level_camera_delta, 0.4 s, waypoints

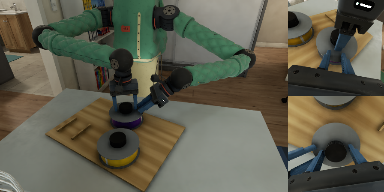R -88 456 659, 0 100 0, -99 0 -15, 71. L -23 463 665, -79 60 -9, -11 0 99, 30. Camera 534, -1 52 85, 100 2 0

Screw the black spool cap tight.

R500500499500426501460 L499507501500500499500
